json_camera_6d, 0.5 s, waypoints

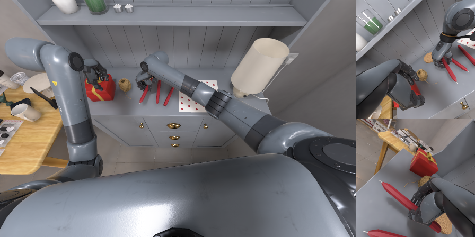R -194 -182 720, 0 46 89, -98 -17 9, 16, tips 17 29 123, 25 61 125, 6 61 125, -14 59 121. L -326 -153 508, 0 47 88, 0 88 -47, 37, tips 17 -20 124, 26 -74 125, 6 -74 125, -15 -74 121. Base. Camera 1504, 0 -47 -88
{"right": {"position": [-0.194, -0.182, 0.720], "rotation": [-0.192, 0.870, -0.454, -0.981, -0.172, 0.086], "gripper": 0.016, "thumb": [0.017, 0.029, 0.123], "index": [0.025, 0.061, 0.125], "middle": [0.006, 0.061, 0.125], "ring": [-0.014, 0.059, 0.121]}, "left": {"position": [-0.326, -0.153, 0.508], "rotation": [1.000, 0.003, -0.001, -0.003, 0.883, -0.469], "gripper": 0.037, "thumb": [0.017, -0.020, 0.124], "index": [0.026, -0.074, 0.125], "middle": [0.006, -0.074, 0.125], "ring": [-0.015, -0.074, 0.121]}, "base": [0.000, 0.000, 0.000]}

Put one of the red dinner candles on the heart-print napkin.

{"right": {"position": [-0.063, -0.159, 0.707], "rotation": [-0.654, 0.667, -0.356, -0.756, -0.581, 0.301], "gripper": 0.001, "thumb": [0.018, 0.042, 0.120], "index": [0.024, 0.054, 0.123], "middle": [0.006, 0.056, 0.123], "ring": [-0.014, 0.058, 0.120]}, "left": {"position": [-0.326, -0.153, 0.508], "rotation": [1.000, 0.003, -0.001, -0.003, 0.883, -0.469], "gripper": 0.037, "thumb": [0.017, -0.020, 0.124], "index": [0.026, -0.074, 0.125], "middle": [0.006, -0.073, 0.125], "ring": [-0.015, -0.074, 0.121]}, "base": [0.000, 0.000, 0.000]}
